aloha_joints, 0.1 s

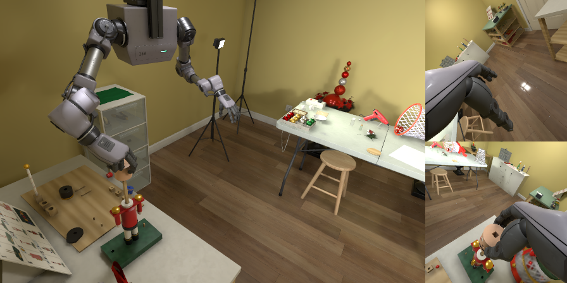R joints 37 37 76 67 -94 -30, 569 -434 388, -15 21 -97, 82 57 0, 46, tips 16 13 124, 23 75 126, 5 74 125, -12 43 55, -28 40 51. L joints -38 22 132 0 -52 15, 306 344 240, 10 12 -99, -99 6 -9, 96, tips 15 12 123, 26 -105 124, 5 -106 125, -16 -106 122, -40 -102 103. Torso joints 774. Base. Camera 1222 -704 898, -60 62 -51, 68 73 7
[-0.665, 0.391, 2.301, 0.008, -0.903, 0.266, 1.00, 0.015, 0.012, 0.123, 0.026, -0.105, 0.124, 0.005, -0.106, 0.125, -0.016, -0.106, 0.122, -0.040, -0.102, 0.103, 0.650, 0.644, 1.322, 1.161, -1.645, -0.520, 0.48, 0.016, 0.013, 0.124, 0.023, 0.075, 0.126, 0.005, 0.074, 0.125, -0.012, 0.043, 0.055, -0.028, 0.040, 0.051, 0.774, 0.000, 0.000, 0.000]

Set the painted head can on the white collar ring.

[-0.665, 0.392, 2.301, 0.008, -0.903, 0.266, 1.00, 0.015, 0.012, 0.123, 0.026, -0.105, 0.124, 0.005, -0.106, 0.125, -0.016, -0.106, 0.122, -0.040, -0.102, 0.103, 0.633, 0.652, 1.332, 1.176, -1.614, -0.533, 0.33, 0.019, 0.043, 0.117, 0.022, 0.059, 0.122, 0.005, 0.059, 0.121, -0.012, 0.042, 0.056, -0.027, 0.040, 0.051, 0.774, 0.000, 0.000, 0.000]
